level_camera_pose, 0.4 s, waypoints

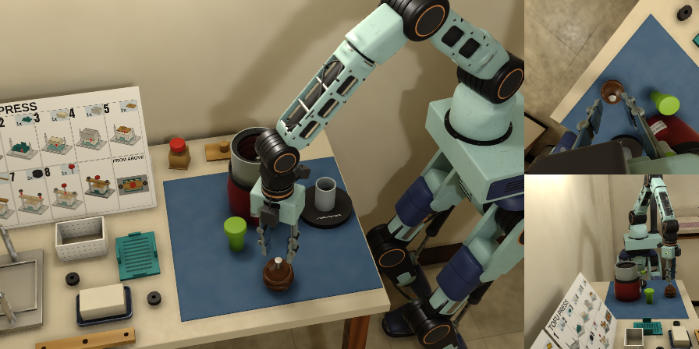R 12 1197 970, 1 100 -1, -92 1 40, 42. Camera 1320, -1 71 71, 100 2 0
R503799492501600499408501540042

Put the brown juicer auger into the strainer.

R503807493500600499408501539042
